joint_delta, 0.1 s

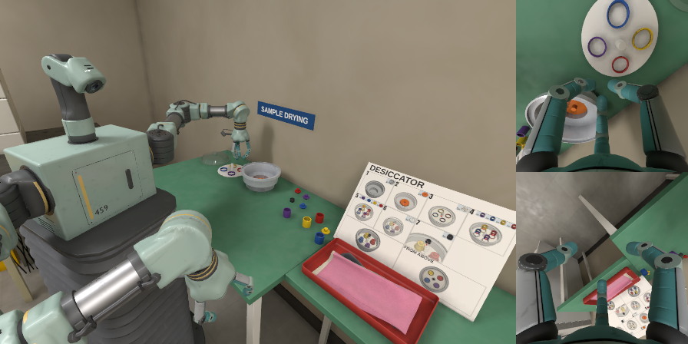R joints 86 30 -76 101 -112 97 132, 489 -30 136, -1 39 -92, 0 92 39, 80, tips 0 -48 147, 41 24 147, -42 24 147. L joints 82 128 -82 95 -121 111 71, 65 701 111, 0 0 -100, -76 65 0, 21, tips 0 19 146, 16 -9 147, -16 -9 146. Torso joints 344. Base. Camera 725 -332 616, -42 79 -44, 87 48 3

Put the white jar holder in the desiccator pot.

R499500500499500500499501t500500500i500500500m500500500 L512522470485503478472499t500499500i500500500m501500500 T501 B500500500
